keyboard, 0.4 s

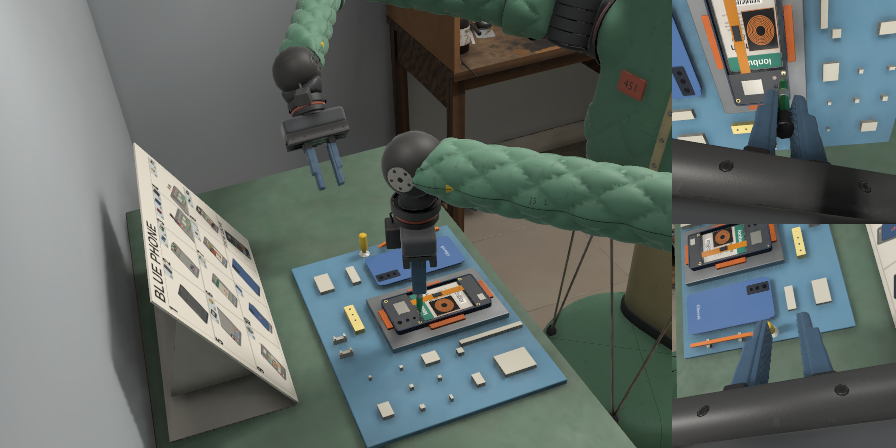R -78 671 1029, 22 71 -67, -95 0 -31, 24. L 53 712 794, 0 100 0, -2 0 -100, 12. Camera 829, -6 60 80, 99 10 0

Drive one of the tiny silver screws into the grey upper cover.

L> a1 r6 s1 q4 x12
